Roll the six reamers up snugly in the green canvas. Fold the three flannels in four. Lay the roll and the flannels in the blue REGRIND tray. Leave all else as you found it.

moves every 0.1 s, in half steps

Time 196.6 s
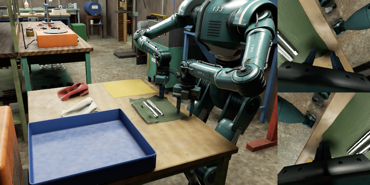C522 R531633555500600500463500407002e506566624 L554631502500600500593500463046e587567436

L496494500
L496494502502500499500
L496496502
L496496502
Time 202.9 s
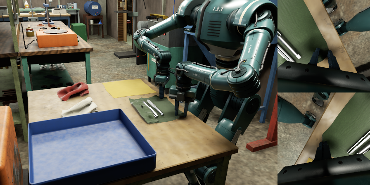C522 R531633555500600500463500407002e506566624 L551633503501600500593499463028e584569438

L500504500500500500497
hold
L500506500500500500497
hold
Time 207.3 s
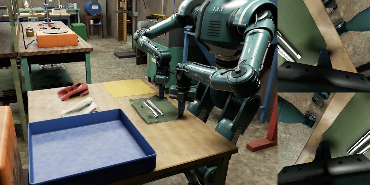C522 R531633555500600500463500407002e506566624 L550633504501600500593499463000e584569438

L500500500
L502498499
L500492500
L499488498
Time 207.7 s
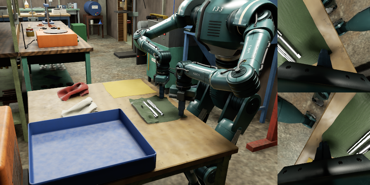C522 R531633555500600500463500407002e506566624 L551632503501600500593499463000e584569438

L500488500
L500492500
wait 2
L500500500
hold
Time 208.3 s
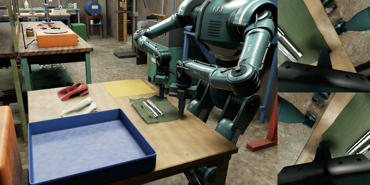C522 R531633555500600500463500407002e506566624 L551631503501600500593499463000e584568438

L500500500500500500540
L500500500500502500540
L500500500500504500540
L501498502500512500532
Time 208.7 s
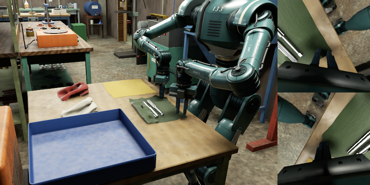C522 R531633555500600500463500407002e506566624 L551631503501600500592499461021e584568438

L502496504500522500500
L502496504501530502500
L502496504501536502500
L504494503500538500500
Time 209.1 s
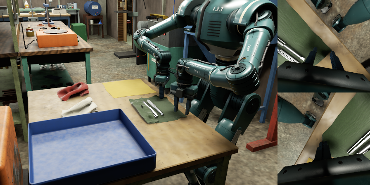C522 R531633555500600500463500407002e506566624 L551630504500600500583500443044e583566437

L504494504500538500500
L504494503500538500500
L502494504500538500500
L503494505500538500500
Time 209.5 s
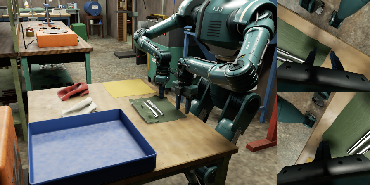C522 R531633555500600500463500407002e506566624 L552628505500600500560500420044e581564437

L504494504500536500500
L504496503500532500500
L501496502500526500500
L501498502500518500500
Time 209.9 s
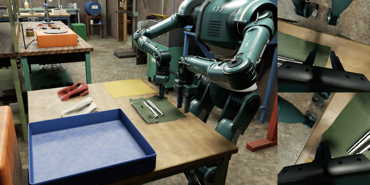C522 R531633555500600500463500407002e506566624 L553627506500600500543500410044e580562437

L501500502500508500500
L500500500
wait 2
L500502500
L500506500
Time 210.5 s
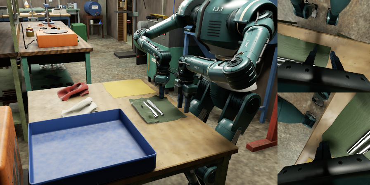C522 R531633555500600500463500407002e506566624 L553627506500600500540500408044e579561437

L501512502
L503516505
L504518504498502501500
L504518504
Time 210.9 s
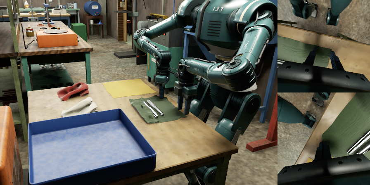C522 R531633555500600500463500407002e506566624 L553630506500600500540500408044e579563438

L502514504500500500500
L501508502
hold
hold
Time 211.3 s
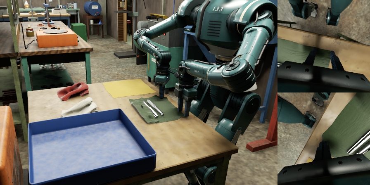C522 R531633555500600500463500407002e506566624 L554632507500600500539500408044e579564438

hold
L498502501
L498504501
L500506500
L500506500
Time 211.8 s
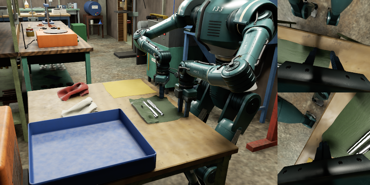C522 R531633555500600500463500407002e506566624 L554633507500600500539500408044e579564439

L500506500
L500504500
L500506500
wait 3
L500506500500500500497
hold
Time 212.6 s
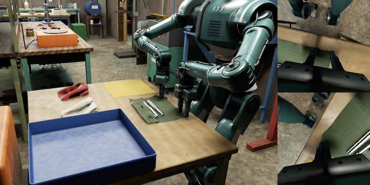C522 R531633555500600500463500407002e506566624 L554633507499600500539500408041e579565439

L500504500500500500497
hold
L500504500500500500497
hold
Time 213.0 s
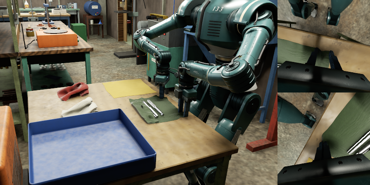C522 R531633555500600500463500407002e506566624 L554633507499600500539500408036e579565439

L500506500499500498497
hold
L501504497500500500497
hold
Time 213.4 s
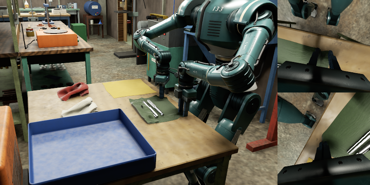C522 R531633555500600500463500407002e506566624 L553633507500600500539500408030e579565439

L501506497500500500497
hold
L502506499499500498497
hold
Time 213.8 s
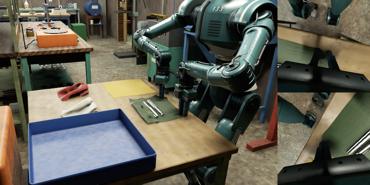C522 R531633555500600500463500407002e506566624 L553633507499600500539500408026e579565439

L500504500500500500497
hold
L501506497500500500497
hold
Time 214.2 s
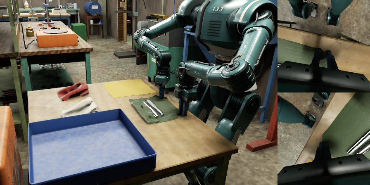C522 R531633555500600500463500407002e506566624 L553633507499600500539500408021e579565439

L501506497499498498497
hold
L502504499500500500497
hold
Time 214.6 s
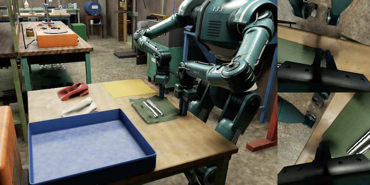C522 R531633555500600500463500407002e506566624 L553633507500600500539500408016e579565439

L501506497500500500497
hold
L502506499499500498497
hold
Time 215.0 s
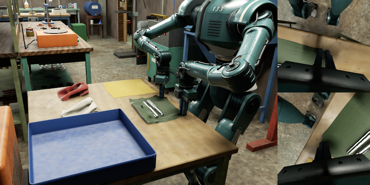C522 R531633555500600500463500407002e506566624 L554633507500600500539500408011e580565439

L500504500500500500497
hold
L502506499500500500497
hold
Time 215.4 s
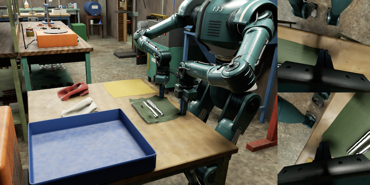C522 R531633555500600500463500407002e506566624 L553633507499600500539500408003e579565439

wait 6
L501504497
hold
hold
L500506500
hold
hold
hold
hold
hold
L501504497
hold
hold
L500506500
hold
hold
hold
R499504503 L499504498499498498500
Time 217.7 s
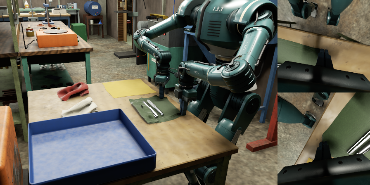C522 R531633555500600500463500407002e506566624 L554633507499600500539500408002e579565439

R499500503502504499500 L499500498499496498500
R499490503502508499500 L499490498500490500500
R498478501502514499500 L498478496500486500500
R492466497500520500500 L493468495500480500500
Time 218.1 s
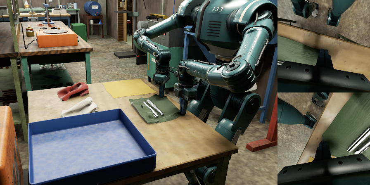C522 R531631555500600500457501409002e505566624 L553631507500600500545500411002e580564438

R489464496500524500500 L488464495500474500500
R484464495500526500500 L486462494500470500500
R481464494502526499500 L483464493499468498500
R479466493502528499500 L479468490499468498500
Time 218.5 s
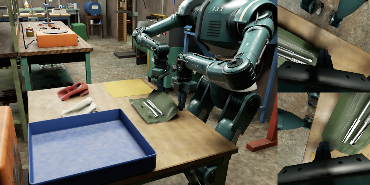C522 R528623554501600500442501419002e504563624 L550623505500600500562500422002e579562437

R476470492501530502500 L476470488500468500500
R473472491501530502500 L475472486500468500500
R472474489502528499500 L473474487500468500500
R468476489502528499500 L470476486499466498500
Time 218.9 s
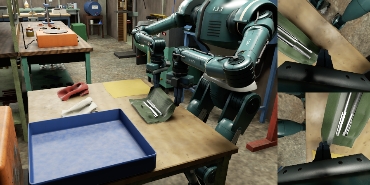C522 R523616551501600500426501433002e503561623 L545617503500600500579500439002e578560437

R467478488501530502500 L468478485499466498500
R465482488501530502500 L468480485498466501500
R465486488503530501500 L467486483498468501500
R462492488503530501500 L466490481497468499500
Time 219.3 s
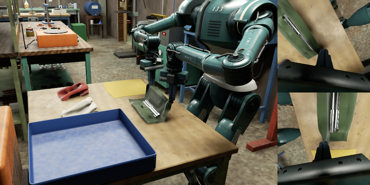C522 R516612548501600500413501451002e502560622 L538613500500600501591500460002e577558437

R460494487503530501500 L463494480499466498500
R461498488503530501500 L463496480499466498500
R461500488501530502500 L463500480498466501500
R461506488501530502500 L463506480498466501500
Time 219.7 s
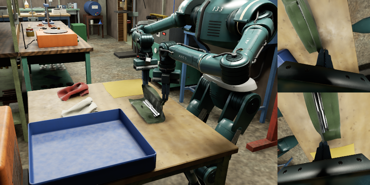C522 R509611545501600500405501468002e501560619 L531611498501600501598499480002e575558438

R461512488503530501500 L463510480497466499500
R461516488503530501500 L465514479497466499500
R463518489504530503500 L466518481497466499500
R464522491504530503500 L469522482498466501500
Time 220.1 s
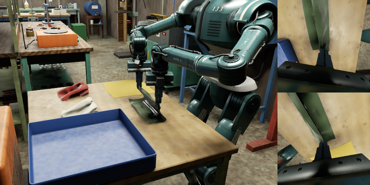C522 R501613542501600500400501493002e501561616 L522614494501600501600499507002e574560440

R466524490501530502500 L470524481498466501500
R469528491501530502500 L473528482497466499500
R472530494503530501500 L475530486497468499500e492506511
R475528495503526501500 L479528486497472499500
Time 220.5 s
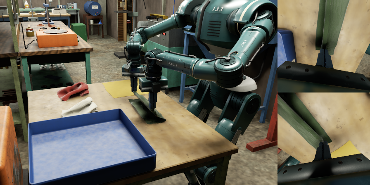C522 R495619539502600500401502515002e502564613 L516619491501600501595499531002e572562442

R479524497502522504500 L482522487496476502500
R485516501502514504500 L490516489496484502500
R490510503501508502500 L496510493497492499500
L499504494
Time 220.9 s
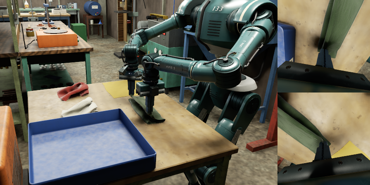C522 R492622538501600500403501525002e502565612 L514622490500600501591499543002e572563444

R497504504503500501500 L499502494
R497502504
hold
hold
L499502494498498501500
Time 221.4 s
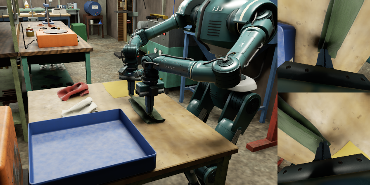C522 R492622538501600500403501526002e502565612 L514622490501600501590499543002e571563444

L499502494498494501500
R497504504501502502500 L499504494497486499500
L499504494496478500500
R497506504503504501500 L497506495496470500500
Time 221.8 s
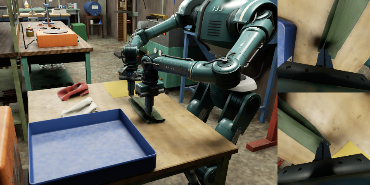C522 R492622538501600499404501526002e502565612 L513623490500600501586499551002e571564444

R495506503 L498506496497466499500
R495506503502504504500 L498508496498462501500
R496506502502504504500 L498508496498460501500
R497508504501504502500 L497506495497460499500
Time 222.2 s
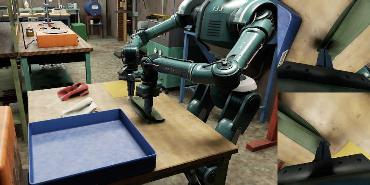C522 R491623538500600500404500529002e503566611 L512624490500600500569500572002e572566445

R496508502501504502500 L498506496497462499500
R495506503501504502500 L497508499498462501500
R496506502503504501500 L496508497498462501500
R496506502503504501500 L496506497498460501500
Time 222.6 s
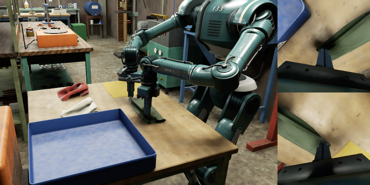C522 R491624537500600500405500532002e503566611 L512625490500600500546500589002e572568447

R496508502501504502500 L499508498498460501500
R496508502501504502500e497496499 L499508498498462501500
R496506502 L497506499499462498500e497504504
R496506500501502502500 L498508501499462498500
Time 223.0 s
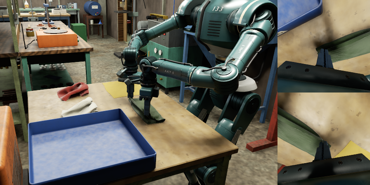C522 R491625537500600500406499535002e503566611 L511626490500600499519501598002e572570448

R496508500500504500500 L498508501500462500500
L499506498498468501500
R497504499500502500500 L499504498498474501500
R498504501501502502500 L497504499500482500500
